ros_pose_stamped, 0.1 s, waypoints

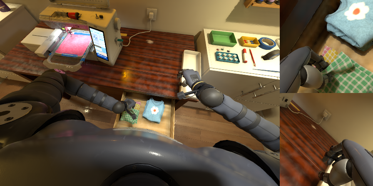R 454 -162 327, 37 11 -92, 88 27 39, 23, tips 15 28 124, 21 66 125, 4 66 125, -12 66 122, -28 68 109. L 294 117 67, -16 7 -98, -89 43 18, 2, tips 15 -38 125, 21 -55 125, 4 -54 124, -12 -55 122, -28 -58 109. Base. Camera 110 11 803, 41 8 -91, 19 -98 0
right_pose: {position: {x: 0.4536, y: -0.1619, z: 0.3268}, orientation: {x: 0.582, y: 0.789, z: 0.159, w: 0.118}}
right_gripper: {position: 0.0226}
right_thumb: {thumb_x: 0.0149, thumb_y: 0.0281, thumb_z: 0.1242}
right_index: {index_x: 0.0207, index_y: 0.0656, index_z: 0.1252}
right_middle: {middle_x: 0.0039, middle_y: 0.0657, middle_z: 0.1251}
right_ring: {ring_x: -0.0122, ring_y: 0.0661, ring_z: 0.1217}
right_little: {little_x: -0.0278, little_y: 0.0682, little_z: 0.1089}
left_pose: {position: {x: 0.2940, y: 0.1165, z: 0.0669}, orientation: {x: 0.530, y: -0.843, z: -0.074, w: 0.048}}
left_gripper: {position: 0.0017}
left_thumb: {thumb_x: 0.0148, thumb_y: -0.0378, thumb_z: 0.1248}
left_index: {index_x: 0.0205, index_y: -0.0551, index_z: 0.1251}
left_middle: {middle_x: 0.0041, middle_y: -0.0539, middle_z: 0.1243}
left_ring: {ring_x: -0.0124, ring_y: -0.0554, ring_z: 0.1220}
left_little: {little_x: -0.0276, little_y: -0.0583, little_z: 0.1092}
base: {forward: 0.0000, left: 0.0000, turn_left: 0.000}

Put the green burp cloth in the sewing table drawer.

right_pose: {position: {x: 0.4535, y: -0.1616, z: 0.3270}, orientation: {x: 0.582, y: 0.789, z: 0.159, w: 0.118}}
right_gripper: {position: 0.0225}
right_thumb: {thumb_x: 0.0150, thumb_y: 0.0272, thumb_z: 0.1247}
right_index: {index_x: 0.0207, index_y: 0.0662, index_z: 0.1256}
right_middle: {middle_x: 0.0039, middle_y: 0.0656, middle_z: 0.1251}
right_ring: {ring_x: -0.0120, ring_y: 0.0660, ring_z: 0.1216}
right_little: {little_x: -0.0277, little_y: 0.0682, little_z: 0.1089}
left_pose: {position: {x: 0.3083, y: 0.1160, z: 0.0574}, orientation: {x: 0.519, y: -0.849, z: -0.083, w: 0.051}}
left_gripper: {position: 0.0001}
left_thumb: {thumb_x: 0.0154, thumb_y: -0.0416, thumb_z: 0.1238}
left_index: {index_x: 0.0204, index_y: -0.0522, index_z: 0.1241}
left_middle: {middle_x: 0.0043, middle_y: -0.0527, middle_z: 0.1237}
left_ring: {ring_x: -0.0123, ring_y: -0.0554, ring_z: 0.1220}
left_little: {little_x: -0.0275, little_y: -0.0584, little_z: 0.1091}
base: {forward: 0.0007, left: 0.0000, turn_left: 0.000}
